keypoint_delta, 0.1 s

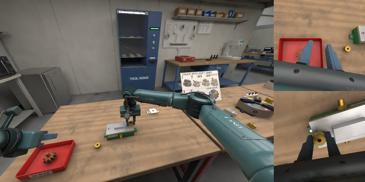R -37 434 405, 0 100 1, -99 0 -13, 28. L -363 340 248, 0 75 66, 100 0 0, 30. Base. Camera 507, 0 46 89, 100 0 0

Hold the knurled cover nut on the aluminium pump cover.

R501500500469500487527500514 L500500500 B500500500
